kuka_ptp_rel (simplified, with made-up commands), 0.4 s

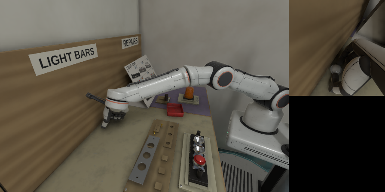R joints -45 63 42 -70 86 106, 756 465 1, 38 19 -91, 44 -90 -1, 17, tips 24 39 154, 24 92 156, 9 62 101, -14 57 91, -30 56 81. Torso joints 380. Base. Camera 239 851 471, 50 -74 -45, -83 -56 0

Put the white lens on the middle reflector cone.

PTP_REL {A1 -0.03, A2 -0.05, A3 -0.03, A4 -0.02, A5 0.09, A6 -0.07}
GRIP(1.4)
SET_thumb({thumb_x 0.6, thumb_y 2.4, thumb_z 0.1})
SET_index({index_x 1.0, index_y -1.8, index_z 0.1})
SET_middle({middle_x 0.0, middle_y 0.1, middle_z -5.6})
SET_ring({ring_x 0.2, ring_y 0.8, ring_z -5.6})
SET_little({little_x -0.3, little_y 2.0, little_z -4.6})
